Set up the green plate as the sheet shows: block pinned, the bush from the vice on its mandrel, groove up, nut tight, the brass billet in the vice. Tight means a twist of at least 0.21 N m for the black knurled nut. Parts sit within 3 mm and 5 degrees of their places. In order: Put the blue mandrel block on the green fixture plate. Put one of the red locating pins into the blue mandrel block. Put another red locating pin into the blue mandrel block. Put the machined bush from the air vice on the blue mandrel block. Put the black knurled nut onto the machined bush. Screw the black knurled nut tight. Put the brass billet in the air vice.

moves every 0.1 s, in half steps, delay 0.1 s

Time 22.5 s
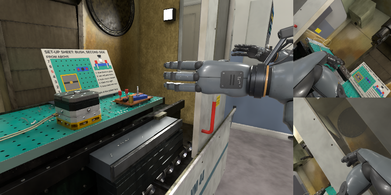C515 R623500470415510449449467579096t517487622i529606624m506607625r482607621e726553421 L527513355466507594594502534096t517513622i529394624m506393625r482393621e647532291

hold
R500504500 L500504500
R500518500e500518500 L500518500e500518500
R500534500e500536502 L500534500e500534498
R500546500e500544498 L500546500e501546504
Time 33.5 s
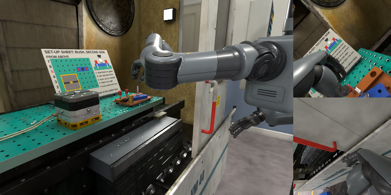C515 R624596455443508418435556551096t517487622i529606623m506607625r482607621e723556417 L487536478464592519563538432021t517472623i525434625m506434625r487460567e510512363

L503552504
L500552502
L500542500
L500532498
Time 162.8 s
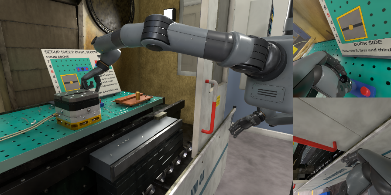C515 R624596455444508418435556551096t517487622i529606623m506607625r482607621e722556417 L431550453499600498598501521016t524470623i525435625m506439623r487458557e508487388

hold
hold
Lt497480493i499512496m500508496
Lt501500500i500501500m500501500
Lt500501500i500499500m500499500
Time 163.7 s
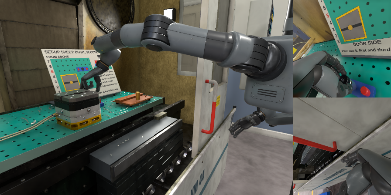C515 R624596455443508418435556551096t517487622i529606623m506607625r482607621e722556417 L431550453499600498598501520021t524472623i525432625m506437624r486458557e508487388

Lt494508500i501495499m500490500r500501505
Lt495505501i500498500r500501505
Lt497501500m500498500r500501505
L500492498500502500500t498499500r500501505
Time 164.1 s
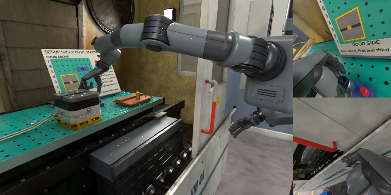C515 R624596455443508418435557551096t517487622i529606623m506607625r482607621e722556417 L431550453499600498598501520037t519480623i526427624m506427624r487459562e508487388

L500480500500506500500
L511468505498514502500
L528460510499522506500m500501501
L551466521497526508500
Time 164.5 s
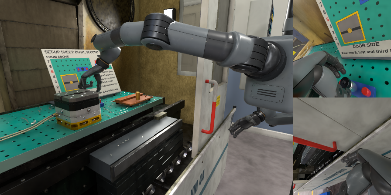C515 R623596455443508418435557551096t517487622i529606623m506607625r482607621e722556417 L432547454499600497599502515036t517479623i526428625m506427624r487460566e508485386

L577484532495528509500
L592496540497530506500
L595502542497530506500
L594502540495530507500
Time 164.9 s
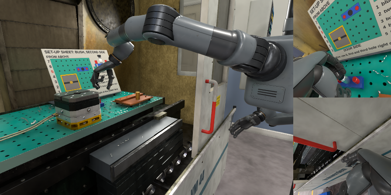C515 R624596455444508418435556551096t517487622i529606623m506607625r482607621e722556417 L446542460492600496599508494035t517479623i526428625m506428625r487460566e510482378

L596502539495532507500e507486491
L596502539497532506500
L596502539497530506500
L590502538497528506500
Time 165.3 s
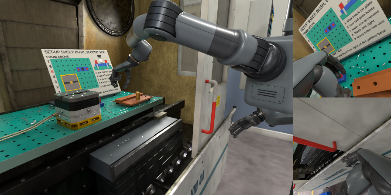C515 R623596455444508418435556551096t517487622i529606623m506607625r482607621e723556417 L467543469485599496594513470035t517479623i526428625m506428625r487460566e511480376

L579502534497526506500
L562502526497520505500
L541502517498514502500
L524500511500508500500
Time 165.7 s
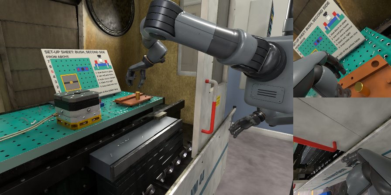C515 R624596455444508418435556551096t517487622i529606623m506607625r482607621e723556417 L484543476480598497586517453035t517479623i526428625m506428625r487460566e511479378

hold
L502500500500500500500
hold
hold
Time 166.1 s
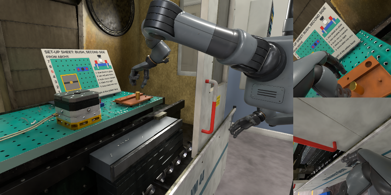C515 R623596455444508418435556551096t517487622i529606623m506607625r482607621e723556417 L487543477479598498585517449035t517479623i526428625m506428625r487460566e511479378

L498512502
L497526505
L497538505498498502500
L498544502
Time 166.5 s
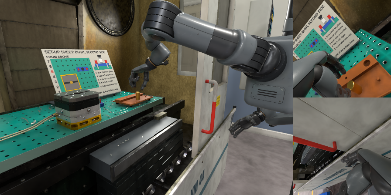C515 R624596455443508418435556551096t517487622i529606623m506607625r482607621e723556417 L487547478479598498585517450035t517479623i526428625m506428625r487460566e511480379

L498540500
L500528500
hold
L502504500
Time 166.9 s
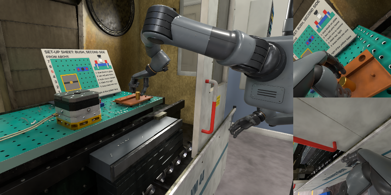C515 R623596455443508418435557551096t517487622i529606623m506607625r482607621e723556417 L486554478478598497585517450035t517479623i526428625m506428625r487460566e510482382

hold
L500500500
Lt500498501i500504500m500504500
Lt500496501i499506500m500506500
Lt500495500i499506500m500506500
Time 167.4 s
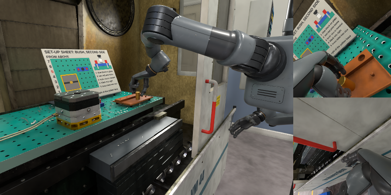C515 R624596455443508418435556551096t517487622i529606623m506607625r482607621e723556417 L486554478478598497585517450032t517478624i526430625m506430625r487460566e510482382

Lt500494500i499506500m500506500
Lt500494500i499506500m500506500
Li499506500m500506500
Lt500500499i500502499m500506499
